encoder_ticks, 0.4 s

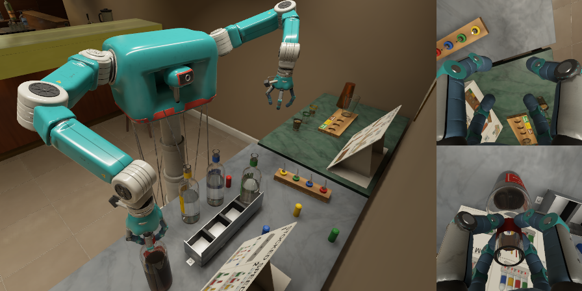R joints 82 57 -96 71 103 -69 -46, 549 -367 237, -1 0 -100, 31 95 0, 21, tips 0 -17 121, 17 0 121, 0 18 122, -18 0 122. L joints 105 86 -107 123 -76 72 -93, 369 341 349, -1 0 -100, -81 -59 1, 56, tips 0 34 123, 34 0 123, 0 -35 123, -35 0 123. Torso joints 659. Base. Camera 942 -462 814, -62 51 -59, 62 78 2
2975,2702,960,2852,3223,1257,1528,21,0,-17,121,17,0,121,0,18,122,-18,0,122,3241,3027,833,3449,1184,2863,989,56,0,34,123,34,0,123,0,-35,123,-35,0,123,659,0,0,2048

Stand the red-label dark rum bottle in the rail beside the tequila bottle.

3024,2721,950,2884,3242,1237,1520,6,0,8,103,-19,0,91,0,-19,90,19,0,90,3240,3029,832,3449,1183,2863,988,55,0,34,123,35,0,123,0,-34,123,-35,0,123,659,0,0,2048
